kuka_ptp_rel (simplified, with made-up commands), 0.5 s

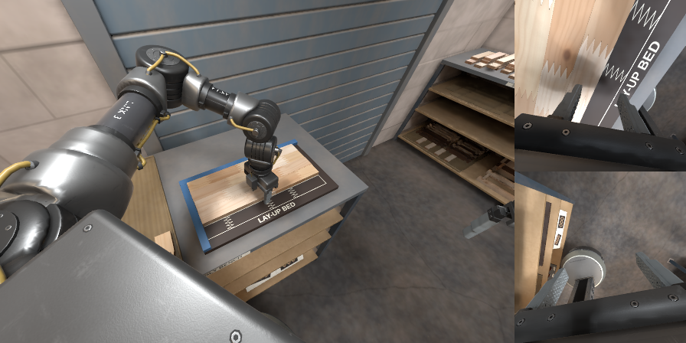R joints 120 42 -122 108 -73 18 152, 505 -331 231, 0 0 -100, 0 -100 0, 110. L joints 94 31 -113 111 -69 -4 -35, 473 220 80, 0 0 -100, -39 -92 0, 58. Torso joints 800. Base. Head 29 49. Camera 119 37 643, 58 32 -75, 48 -88 0

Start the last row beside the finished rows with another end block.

R: PTP_REL {A1 0.24, A2 0.01, A3 0.03, A4 -0.07, A5 -0.16, A6 0.26, A7 -0.10}
L: PTP_REL {A1 1.74, A2 13.58, A3 -1.05, A4 4.11, A5 -1.31, A6 -0.63, A7 9.82}
SET_torso({t1 -2.2})
